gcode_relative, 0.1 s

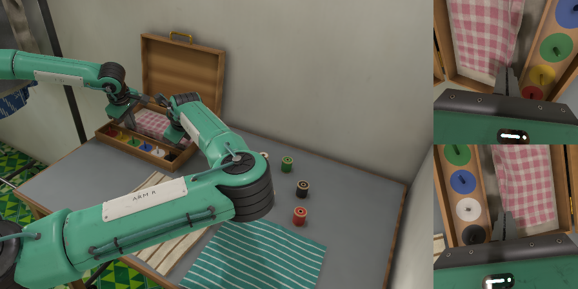R 650 -265 38, 34 36 -87, 94 -18 29, 2. L 686 -82 38, 29 2 -96, -94 18 -29, 2. Base. Camera -108 -674 676, 75 27 -61, 34 -94 0

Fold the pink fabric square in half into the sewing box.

T1 G91 G1 X0.0 Y0.0 Z0.0 A0.0 B0.0 C0.0 S3.2
T2 G91 G1 X-0.7 Y0.1 Z-0.3 A0.0 B0.0 C0.0 S2.7
